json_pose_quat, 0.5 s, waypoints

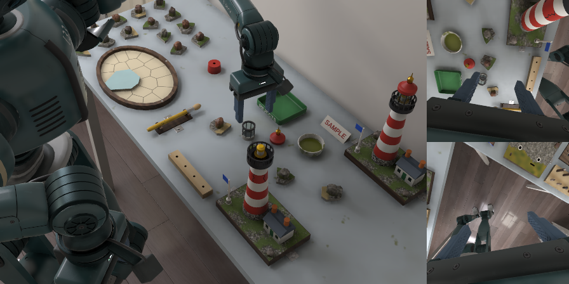R 347 -332 1176, 0 0 -100, 0 -100 0, 110. L 437 258 991, 0 0 -100, -76 -66 0, 68. Base. Camera 583 -626 1850, -18 66 -73, 97 26 -1
{"right": {"position": [0.347, -0.332, 1.176], "rotation": [0.000, 1.000, 0.000, 0.000], "gripper": 0.110}, "left": {"position": [0.437, 0.258, 0.991], "rotation": [0.001, -0.910, 0.415, 0.003], "gripper": 0.068}, "base": [0.000, 0.000, 0.000]}

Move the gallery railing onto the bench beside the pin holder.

{"left": {"position": [0.480, 0.112, 1.065], "rotation": [0.000, -0.910, 0.415, 0.003]}}
